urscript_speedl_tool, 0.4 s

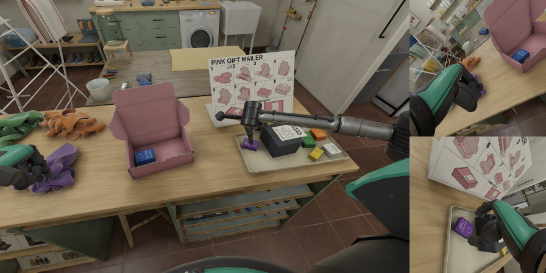R 197 500 475, 23 97 -2, 31 -5 95, 60, tips 15 10 125, 24 84 125, 6 84 125, -9 40 66, -21 39 60. L -388 378 219, -2 99 14, 17 14 -98, 0, tips 21 -44 80, 17 -47 124, 6 -44 75, -10 -40 66, -23 -39 60. Base. Head -19 46. Camera 573, 1 73 68, 100 -1 0

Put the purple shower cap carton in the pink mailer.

speedl(in_tool([0.021, -0.005, 0.097, 0.00, 0.00, 0.00]), a=5) # right
rq_move(97) # right
set_thumb([0.000, 0.000, 0.000]) # right
set_index([0.000, 0.000, 0.000]) # right
set_middle([0.000, 0.000, 0.000]) # right
set_ring([0.000, 0.000, 0.000]) # right
set_little([0.000, 0.000, 0.000]) # right
speedl(in_tool([0.000, 0.000, 0.000, 0.00, 0.00, 0.00]), a=5) # left
rq_move(255) # left
set_thumb([0.000, 0.000, 0.000]) # left
set_index([0.000, 0.000, 0.000]) # left
set_middle([0.000, 0.000, 0.000]) # left
set_ring([0.000, 0.000, 0.000]) # left
set_little([0.000, 0.000, 0.000]) # left
set_base([0.000, 0.000, 0.000])
set_head([0.00, 0.00])
